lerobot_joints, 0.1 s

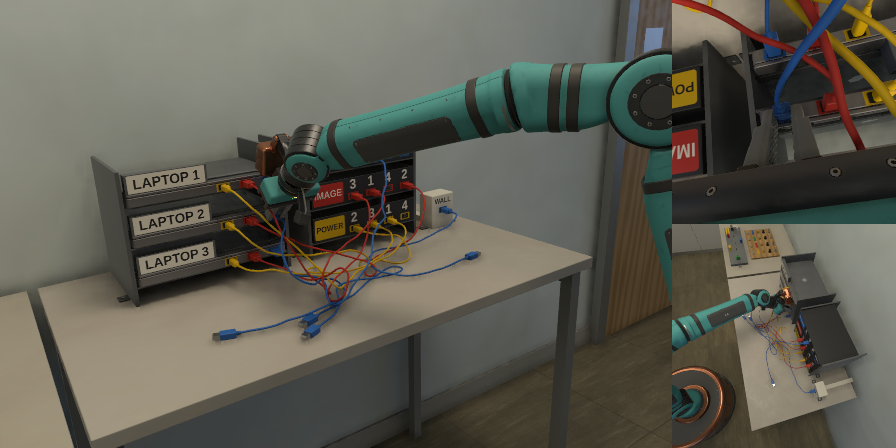R joints -37 12 93 -38 36 51, 796 461 141, 74 12 -66, -17 99 -1, 16. Camera -329 789 471, 88 -37 -30, -40 -92 -5
{"j1.pos": -37.3, "j2.pos": 12.4, "j3.pos": 92.6, "j4.pos": -37.7, "j5.pos": 35.6, "j6.pos": 50.9, "grip.pos": 14}

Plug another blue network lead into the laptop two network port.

{"j1.pos": -37.3, "j2.pos": 12.5, "j3.pos": 92.6, "j4.pos": -37.6, "j5.pos": 35.6, "j6.pos": 50.8, "grip.pos": 25}
